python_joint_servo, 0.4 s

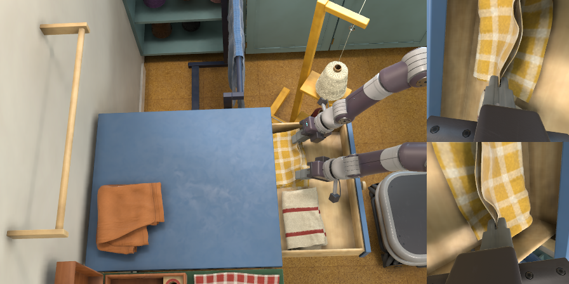R joints -3 54 28 67 9 -4 -97, 644 -164 744, 56 2 -83, 83 -1 56, 3. L joints -22 62 23 61 27 -7 -101, 648 -32 745, 62 -19 -76, -78 1 -63, 3. Torso joints 644. Base. Camera 897 489 2246, 2 -40 -91, -100 5 -5
right.servo_j([-0.048, 0.947, 0.492, 1.176, 0.162, -0.076, -1.686])
right.gripper.move(0.003)
left.servo_j([-0.380, 1.084, 0.394, 1.069, 0.479, -0.122, -1.762])
left.gripper.move(0.003)
torso.move(0.644)
base.move(0.000, 0.000, 0.000)

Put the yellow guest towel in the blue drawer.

right.servo_j([-0.050, 1.075, 0.282, 1.295, 0.332, -0.046, -1.856])
left.servo_j([-0.383, 1.094, 0.432, 1.046, 0.446, -0.106, -1.717])
